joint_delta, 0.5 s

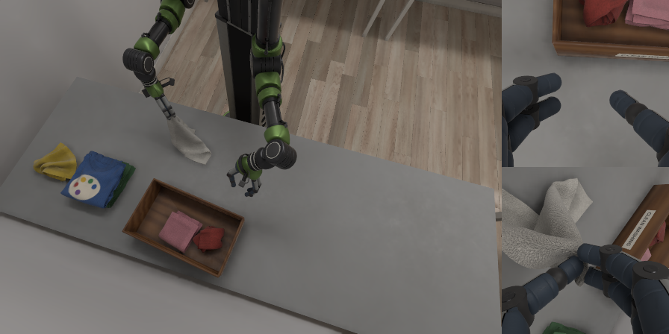R joints -17 -22 115 0 -93 -52, 344 -67 986, 23 60 -76, 27 71 65, 0, tips 0 -10 145, 12 2 145, -12 3 145. L joints 42 -9 107 50 -100 58, 428 366 1018, 42 0 -91, 17 -98 7, 42, tips 0 30 146, 12 -29 146, -12 -29 147. Torso joints 843. Base. Camera 586 515 1835, -28 -19 -94, -58 81 1

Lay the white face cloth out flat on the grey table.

R483546466499487454500t500525486i500483491m500482490 L500500499500500500501t500500500i500500501m500499500 B492517446
